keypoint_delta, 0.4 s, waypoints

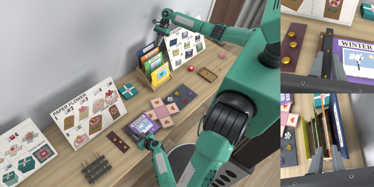R 138 997 1168, -28 86 -43, -67 14 73, 18. L -8 1214 557, -57 53 62, 74 0 68, 19. Base. Camera 2068, 1 81 59, 100 -1 0

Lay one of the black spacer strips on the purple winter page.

R500500500 L500502500486500488514499513 B500500500
